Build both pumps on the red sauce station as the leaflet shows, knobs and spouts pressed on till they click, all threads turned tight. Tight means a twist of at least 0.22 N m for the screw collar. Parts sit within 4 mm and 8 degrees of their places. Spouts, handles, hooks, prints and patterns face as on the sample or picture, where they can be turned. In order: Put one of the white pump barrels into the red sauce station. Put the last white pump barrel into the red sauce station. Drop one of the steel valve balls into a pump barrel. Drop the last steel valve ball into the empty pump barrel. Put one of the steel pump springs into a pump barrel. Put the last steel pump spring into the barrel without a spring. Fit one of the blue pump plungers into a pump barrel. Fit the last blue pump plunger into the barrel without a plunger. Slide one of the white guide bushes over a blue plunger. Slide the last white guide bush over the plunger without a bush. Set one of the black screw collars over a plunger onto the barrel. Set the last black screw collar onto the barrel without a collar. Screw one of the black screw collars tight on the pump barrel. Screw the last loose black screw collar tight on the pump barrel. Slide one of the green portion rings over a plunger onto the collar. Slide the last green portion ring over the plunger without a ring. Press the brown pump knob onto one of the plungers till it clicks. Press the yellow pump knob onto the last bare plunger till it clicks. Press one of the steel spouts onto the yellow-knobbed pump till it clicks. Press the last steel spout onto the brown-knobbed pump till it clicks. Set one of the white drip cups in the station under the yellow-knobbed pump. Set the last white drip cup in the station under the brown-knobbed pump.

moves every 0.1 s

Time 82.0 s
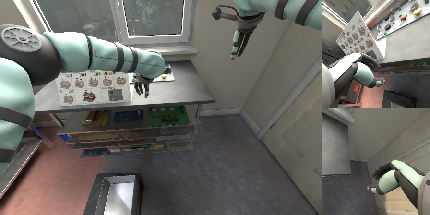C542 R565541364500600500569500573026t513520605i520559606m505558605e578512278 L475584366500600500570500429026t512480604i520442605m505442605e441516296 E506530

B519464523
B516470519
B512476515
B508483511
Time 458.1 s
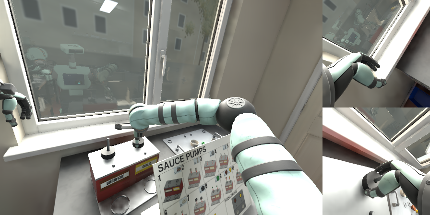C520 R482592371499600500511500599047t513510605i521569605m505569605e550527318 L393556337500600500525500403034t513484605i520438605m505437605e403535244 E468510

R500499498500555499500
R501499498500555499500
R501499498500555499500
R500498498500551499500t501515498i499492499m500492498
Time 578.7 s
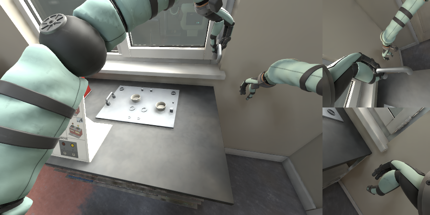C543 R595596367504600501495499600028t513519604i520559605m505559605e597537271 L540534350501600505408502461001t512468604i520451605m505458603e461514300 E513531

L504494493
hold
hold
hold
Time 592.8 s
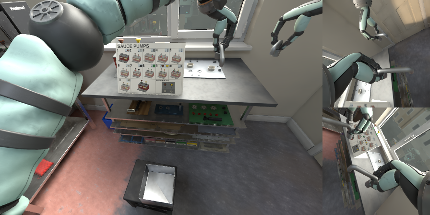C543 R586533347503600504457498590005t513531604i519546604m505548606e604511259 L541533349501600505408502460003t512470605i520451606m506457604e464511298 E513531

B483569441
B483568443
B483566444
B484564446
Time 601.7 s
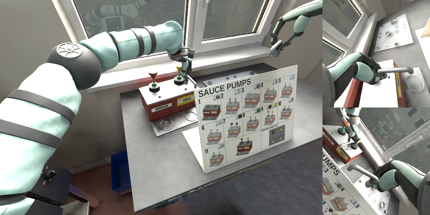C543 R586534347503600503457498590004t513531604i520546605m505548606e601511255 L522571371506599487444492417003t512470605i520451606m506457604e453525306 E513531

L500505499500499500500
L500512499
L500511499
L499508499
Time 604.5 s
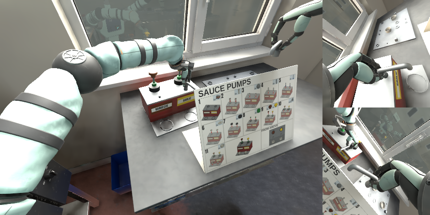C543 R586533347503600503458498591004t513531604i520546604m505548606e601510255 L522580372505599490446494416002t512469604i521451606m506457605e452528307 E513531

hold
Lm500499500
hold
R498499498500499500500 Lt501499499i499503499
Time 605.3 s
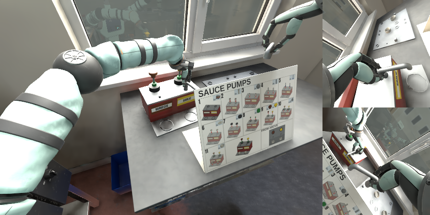C543 R578535346501600504446497584004t513531604i520546604m505548606e602511256 L522579372505599490445494417006t512470605i521449606m506455605e452529307 E513531

R468504492500484503500e499515511 L498487498500499500500t500503500i500497500m500497500
R468505493500484503500e498515512 L499476499t501506500i500495499m500493500e507491497
R467504493501484503500i499497499e496514513 L498464499t501509500i499492499m500488500
R469504492501485503500e496516513 L496456499t501507500i499494500
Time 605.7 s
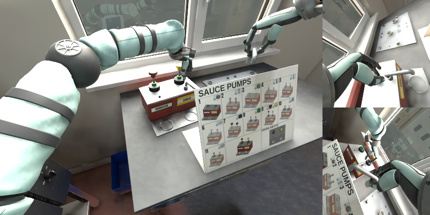C543 R564537343495600504427494568004t513531604i519546604m505548606e602517259 L522567372505599490446494416020t512477605i521443606m506446605e453524305 E513531

R476502493500488502500e494513512 L492455501i499497500
R482502495500491501500 L490460503t500501500m500498501
R490500498500495501500 L489470503501497500500t500505500i500496500m500494501
L489481502502493501500t500510500i500490500m500489501
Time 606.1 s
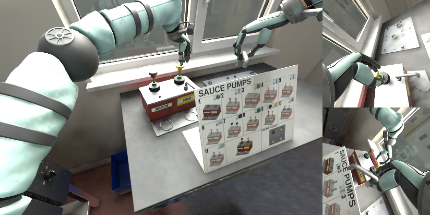C543 R558538342493600504420492559004t513531604i519546604m505548606e601520262 L518552374505599491448495414029t512481605i520440606m506440606e455519303 E513531

L488484503502489502500t500515500i500485500m500484500
L486485505503486502500t500517500i500483500m500483500
L483487506503484502500i500488499
L481490506503484502500
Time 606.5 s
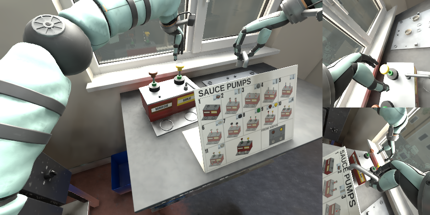C543 R558538342493600504420492559004t513531604i519546604m505548606e600520262 L512547377504600495468497405064t512498605i520422606m506422606e454514302 E513531

L480493507503484502500
L480495508503485503500i500499500
L482497507502488502500
L486499504501491501500
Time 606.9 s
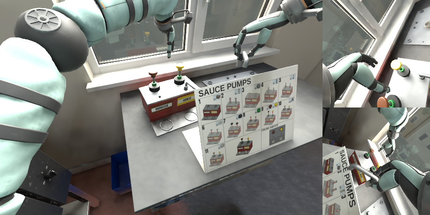C543 R558538342493600503420492559004t513531604i519546604m505548606e600520262 L505546381501600499487499401067t512500605i520421605m506421606e453512301 E513531

L492499501501495501500
hold
hold
hold
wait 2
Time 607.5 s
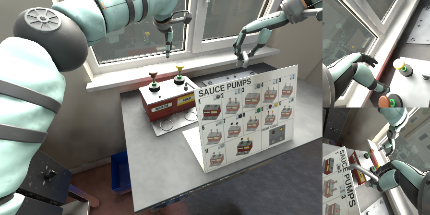C543 R558538342493600503420492559004t513531604i519546604m505548606e600520262 L503546382500600500491500400067t512500605i520421605m506421606e453512301 E513531

L499500498
hold
hold
hold
B501499504
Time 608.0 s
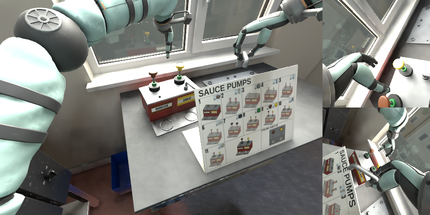C543 R558538342493600503420492559004t513531604i519546604m505548606e601520262 L503546382500600500491500400067t512500605i520421605m506421606e453512301 E513531

B502497515
R500499499 B505493530
B508490544
B510487556
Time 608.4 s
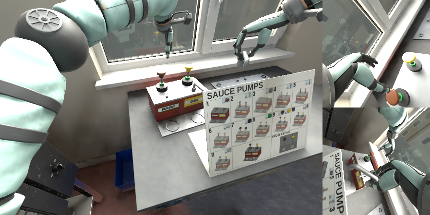C543 R559538342493600504420492559004t513531604i519546604m505548606e601521263 L503546382501600500491500400067t512500605i520421605m506421606e454512301 E513531

B511486565
B512485569
B512485568
B511486565
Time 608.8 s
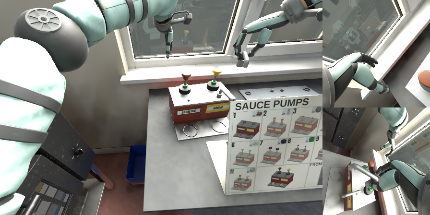C543 R558538342493600503420492559004t513531604i519546604m505548606e600520262 L503546382500600500491500400067t512500605i520421605m506421606e453512301 E513531

B510487557
B508489546
B506493532
L499498497 B503497517
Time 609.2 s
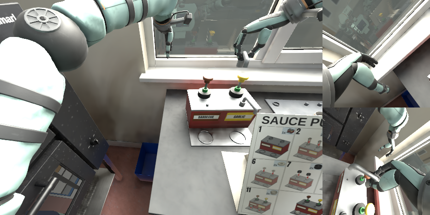C543 R558538342493600503420492559004t513531604i519546604m505548606e600520262 L503546382500600500491500400067t512500605i520421605m506421606e453512300 E513531

hold
hold
hold
hold
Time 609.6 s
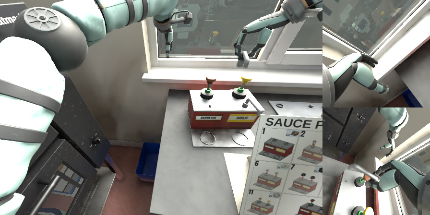C543 R558538342493600504420492559004t513531604i519546604m505548606e601520262 L503546382501600500491500400067t512500605i520421605m506421606e454512301 E513531

hold
hold
hold
Rt499506498
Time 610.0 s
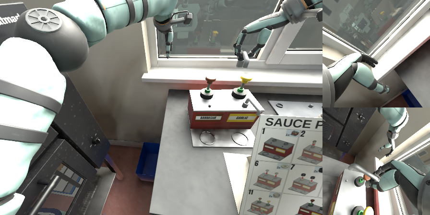C543 R558538342493600503420492559004t513531604i519546604m505548606e601520262 L503546382500600500491500400067t512500605i520421605m506421606e453512301 E513531

hold
hold
R493504498500498500500
R484513496500496501500
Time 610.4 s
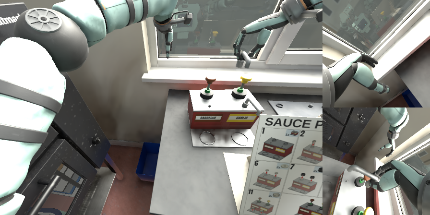C543 R558538342493600504420492559004t512531604i519546604m505549606e601521263 L503546382500600500491500400067t512500605i520421605m506421606e454512301 E513531

R476525495500493501500
R472536494500490501500
R474544495500489502500
R480548496501489502500
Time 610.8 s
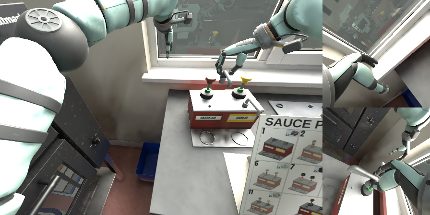C543 R547555340491600502412491547004t512531604i519546604m505549606e601530265 L503546382501600500491500400067t512500605i520421605m506421606e454512301 E513531

R488543497501490502500t501506498e499527508
R494534497500493502500e499520505
R497521498500496501500
R499507498500498500500
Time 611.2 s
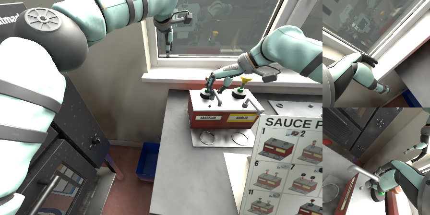C543 R543570339488599502408488537004t512531604i519546604m505549606e602538267 L503546382500600500491500400067t512500605i520421605m506421606e453512300 E513531

hold
hold
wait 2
R499498499
Re497493501
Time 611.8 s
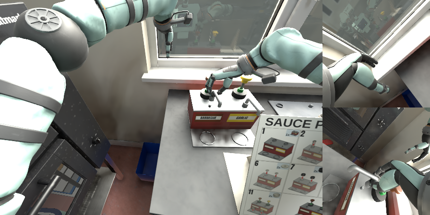C543 R543571339488599501408488537004t512531604i519546604m505549606e602539267 L503546382500600500491500400067t512500605i520421605m506421606e454512301 E513531

Re496485501
Re496482499
Re495486501
hold
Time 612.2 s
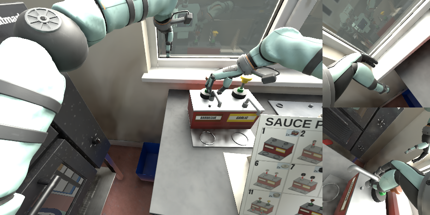C543 R543571339488599502408488536004t512531604i519546604m505549606e601531266 L503546382500600500491500400067t512500605i520421605m506421606e454512301 E513531

hold
hold
R500505498503502500500
R500511497505504500500e509514496
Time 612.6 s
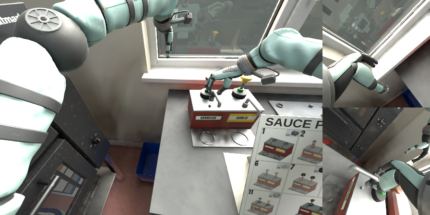C543 R543572339488599503408488538004t512531604i519546604m505549606e602531265 L503546382501600500491500400067t512500605i520421605m506421606e454512301 E513531

R500512497504503500500
R500512498
R499511499
R498511499
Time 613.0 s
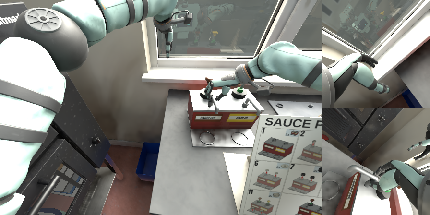C543 R543578339488599507409486539004t512531604i519546604m505549606e604536264 L503546382500600500491500400067t512500605i520421605m506421606e453512301 E513531

R499511498
R499510498
R500513499t502507498i500496499m500496499
R500515499i500497500m500493498
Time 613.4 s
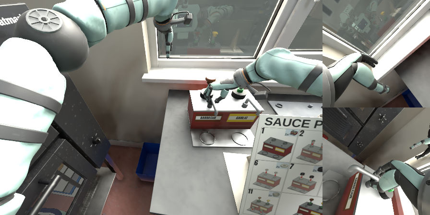C543 R543580340488599508409485540004t512531603i519545604m505549605e605538265 L503546382501600500491500400067t512500605i520421605m506421606e454512302 E513531

R500515499t502509497i500497499
hold
R500508499
R500501499
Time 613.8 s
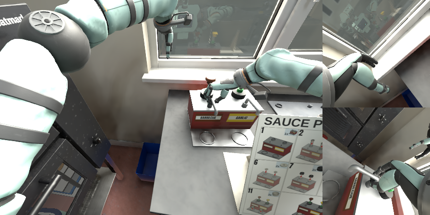C543 R544580340488599508409485540003t512531603i520545604m505549605e605538266 L504546382501600500491500400067t512500605i520421605m506421606e454513302 E513531

R499499499
hold
hold
hold
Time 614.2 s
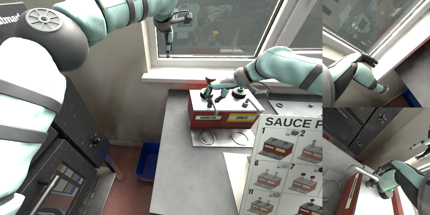C543 R543580339488599507409486539003t513531603i520545604m505548605e605538265 L503546382500600500491500400067t512500605i520421605m506421606e454512301 E513531

R499499498t501508498i499498500
R499498498t500507498i499499500m500495498
R499497499t500506498
Rt500505498m500496498
R499497498t500503499i500500499
Rt500504499i500499500
Rt500505499
Rt500506498
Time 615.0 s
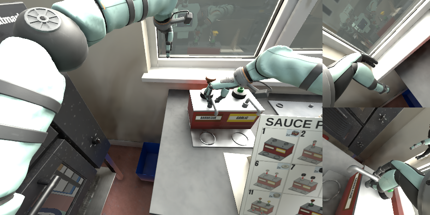C543 R543579339488599507409486539005t512530604i520546605m505548606e605537264 L503546382500600500491500400067t512500605i520421605m506421606e453512300 E513531

Rt500505499m500497499
Rt500501500i500500499m500499500
R499498499500501500500t500499500i500501500m500501500
Rt500498500i500502500
R500496498500499500500t500498499i500503500m500502499
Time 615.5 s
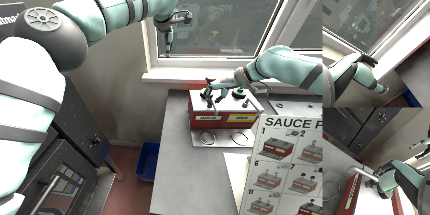C543 R543579339488599507409486540007t512529604i520547605m505549606e605537264 L503546382500600500491500400067t512500605i520421605m506421606e453512301 E513531

R500485499t500497500i500503500m500503500
R498475499t500498500i500502500m500502500e494487503
R493472500500501500500t500493500i500508500m500507500
R487475502500502499500t500488500i500514500m500512499
